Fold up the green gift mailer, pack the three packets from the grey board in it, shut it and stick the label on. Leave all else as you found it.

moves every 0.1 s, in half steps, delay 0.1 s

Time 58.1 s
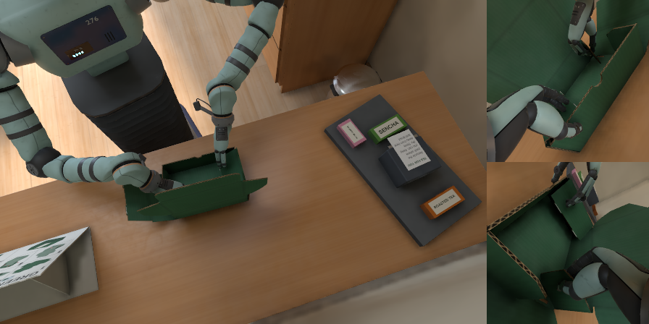C570 R441732308501595470600498497000t513534604i516544605m505543605e347707331 L474728344499600492499508600040t515472605i518417605m504423606e509657429

L504498501504514501500t500502500i500498500
L504498499504514501500t500503500i500497500m500498500
L506498498504514501500t500503500i500497500m500497500
L506496498504514501500t499508500i500495499m500493500
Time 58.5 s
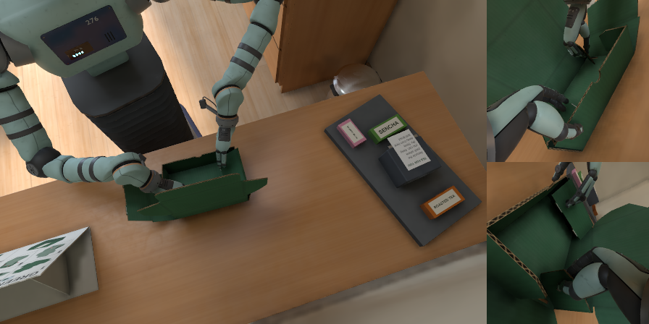C570 R441732308501595470600498497000t513534604i516544605m505543605e347707331 L475728344497600495510505599044t515475605i518414605m504423606e509653429

L506496498504512501500t499519499m499487499
L506498500506512500500t499528500m499486499
L506498500504514501500t499525499i500501500m498488498e495472481
L504498499502514499500t499516499i500501500m498492499
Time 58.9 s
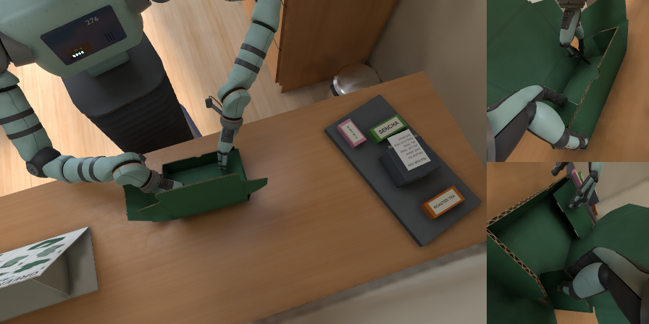C570 R441732308501595470600498497000t513534604i516544605m505543605e347707331 L477728344497600499520502598074t514496606i518410604m504409605e509648426

L504498499502514499500m498497500
L502498499502516499500
L504498499500516500500m500502501
L506498498500518500500m500504501
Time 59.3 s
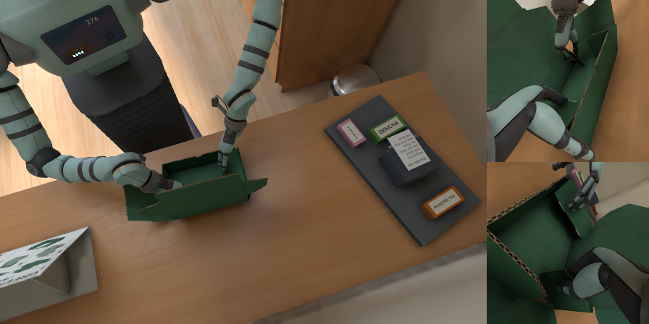C570 R441732308501595470600498497000t513534604i516544605m505543605e347707331 L478728344497600499531502595081t513506604i518411604m502403604e508644423

L507498495499522498500m500505501
L507498495499522498500m500506501
L507500495500522500500i500501501m500506501
L506500493500526500500i500503501m501506501
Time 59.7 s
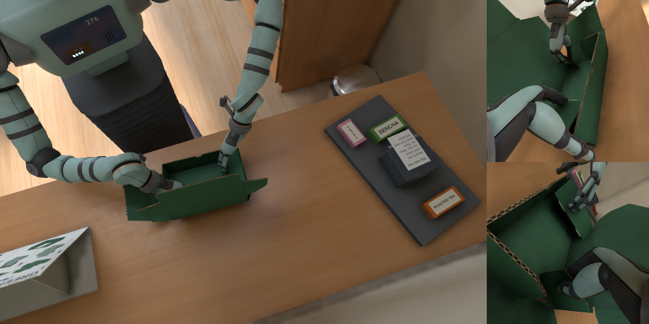C570 R441732308501595470600498497000t513534604i516544605m505543605e347707331 L480728343497600499546502589081t513506604i518411604m503406605e508645423

Rt503527486i500482491m499491495 L507500491500528500500i500504501m501506501
L509498488500530500500
L508498486499528498500
L505498492497518499500m500503500
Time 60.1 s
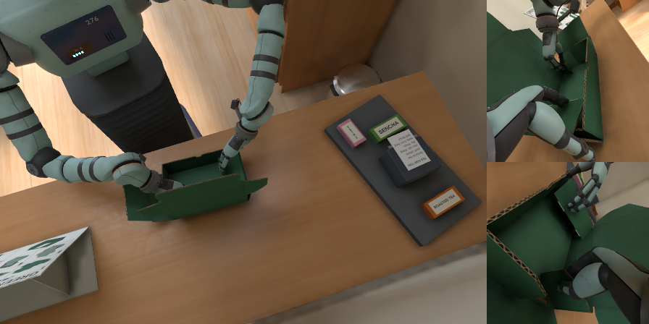C570 R441732308501595470600498497000t513534604i517544605m505543605e347707331 L482728341496600500564503577081t513506604i518415605m504411605e508653423

L501498497
Lm499501500
hold
L499498498502502499500t500497500i500504500m499504500
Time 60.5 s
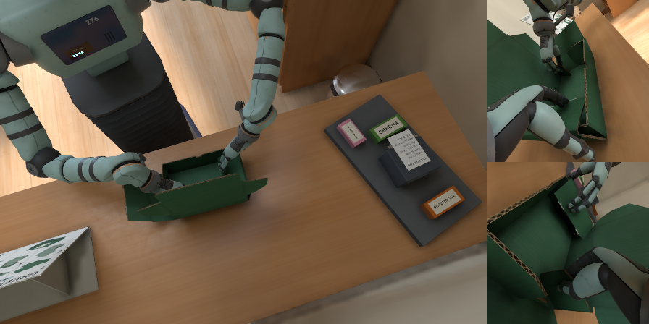C570 R441732308501595470600498497000t513534604i517544605m505543605e347707331 L482728340497600499568503573081t513506604i518415605m504412605e508655422

L503498490500516500500t500494500i500506500m499506500
L509496484500530500500i500506500
L510498479499536498500t500495500i500506500m500506500e485518459
L504498477499536498500t500495500i500506500m500506500
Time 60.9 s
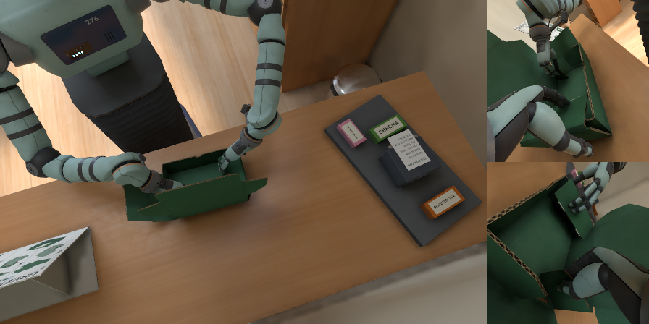C570 R441732308501595470600498497000t513534604i517544605m505543605e347707331 L484727337496600499579503562070t513501605i518421605m504416605e506658419

L503498478499536498500t500495500i500506500m500506500e476530453
L501496478497538499500t500495500i500506500m499506500e473540455
L499498481497538499500t500495500i500506500m499506500e469540452
L498500482499534498500t500495500i500506500m500506500e468534452
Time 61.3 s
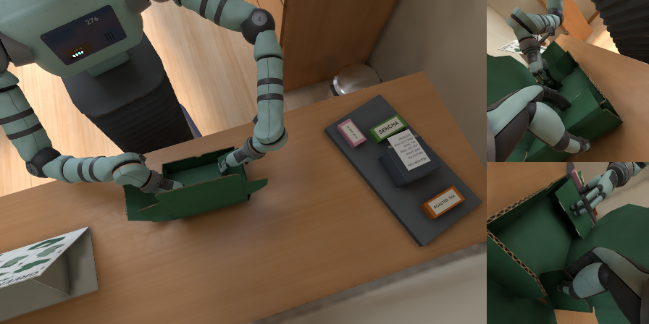C570 R441732308501595470600498497000t513534604i517544605m505543605e347707331 L485727332496600499593504536058t513495605i518427605m503423605e502664409

L496498489501520497500t500495500i500506500m500505500e475520467
L494498496t500496500i500506500m500505500e489506487
L494498500t500496500m500505500
L494500500t500501500i500505500m500505500
